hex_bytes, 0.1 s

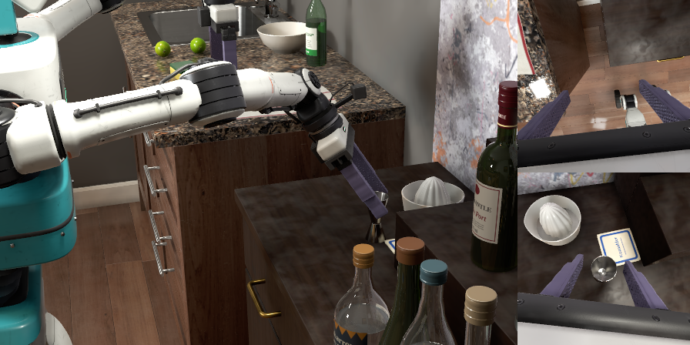R 198 664 1353, 56 83 -8, -14 0 -99, 75. L -90 508 1619, 0 100 0, 24 0 -97, 128. Camera 745, -2 41 91, 100 4 0

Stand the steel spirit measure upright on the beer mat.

800800800800800800BAC800800800800800800000
